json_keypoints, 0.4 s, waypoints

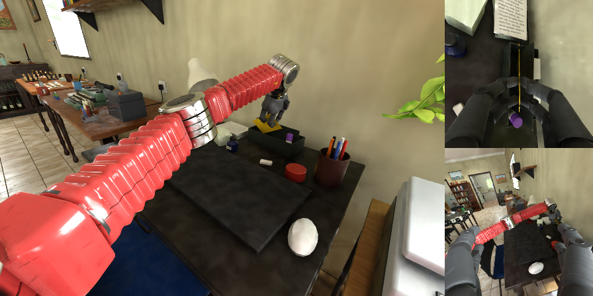R 446 -47 1183, 16 97 -17, 97 -19 -15, 126, tips 18 -74 147, 18 74 147, -18 74 147, -18 -74 147. L 843 403 896, 46 30 -83, 88 -10 45, 0, tips 18 6 146, 18 -7 145, -18 -6 145, -18 7 146. Camera 175 61 1157, 66 59 -47, 67 -75 0
{"right": {"points": [426.7, -163.4, 1204.1, 375.2, -33.0, 1194.3, 517.0, -60.6, 1172.3], "thumb": [18.4, -73.8, 146.7], "index": [18.4, 73.6, 146.7], "middle": [-18.4, 73.6, 146.7], "ring": [-18.4, -73.6, 146.7]}, "left": {"points": [787.8, 366.8, 995.4, 852.2, 402.3, 900.1, 834.5, 404.4, 891.0], "thumb": [18.5, 6.2, 146.2], "index": [18.4, -7.2, 145.0], "middle": [-18.4, -6.3, 144.6], "ring": [-18.4, 7.1, 145.5]}}

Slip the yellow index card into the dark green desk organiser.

{"right": {"points": [426.1, -163.3, 1204.4, 374.7, -32.9, 1194.6, 516.5, -60.5, 1172.8]}, "left": {"points": [787.6, 367.3, 965.0, 852.3, 402.8, 869.9, 834.6, 404.9, 860.8], "thumb": [18.4, -5.2, 140.4], "index": [18.4, 2.4, 141.4], "middle": [-18.4, 2.9, 141.4], "ring": [-18.4, -8.4, 137.6]}}
